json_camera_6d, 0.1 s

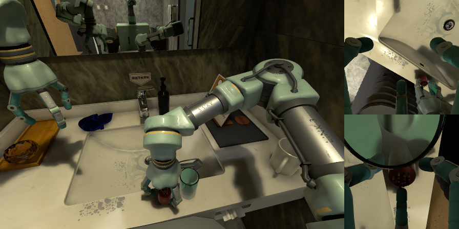R -22 233 463, -1 81 59, -37 55 -75, 55, tips 0 -36 147, 31 18 147, -31 18 147. L -327 4 418, 0 81 59, 16 -58 80, 88, tips 0 52 147, 45 -26 147, -45 -26 147. Base. Head -10 36. Camera 503, 0 -81 -59
{"right": {"position": [-0.022, 0.233, 0.463], "rotation": [0.929, 0.225, -0.295, -0.371, 0.548, -0.750], "gripper": 0.055, "thumb": [0.000, -0.036, 0.147], "index": [0.031, 0.018, 0.147], "middle": [-0.031, 0.018, 0.147]}, "left": {"position": [-0.327, 0.004, 0.418], "rotation": [-0.987, -0.093, 0.134, 0.163, -0.582, 0.797], "gripper": 0.088, "thumb": [0.000, 0.052, 0.147], "index": [0.045, -0.026, 0.147], "middle": [-0.045, -0.026, 0.147]}, "base": [0.000, 0.000, 0.000], "head": [-0.174, 0.628]}

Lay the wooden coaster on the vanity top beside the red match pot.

{"right": {"position": [-0.020, 0.193, 0.436], "rotation": [0.925, 0.229, -0.302, -0.379, 0.546, -0.747], "gripper": 0.060, "thumb": [0.000, -0.040, 0.147], "index": [0.034, 0.020, 0.147], "middle": [-0.035, 0.020, 0.147]}, "left": {"position": [-0.327, 0.004, 0.418], "rotation": [-0.987, -0.093, 0.134, 0.163, -0.582, 0.796], "gripper": 0.088, "thumb": [0.000, 0.052, 0.147], "index": [0.045, -0.026, 0.147], "middle": [-0.046, -0.026, 0.147]}, "base": [0.000, 0.000, 0.000], "head": [-0.173, 0.628]}
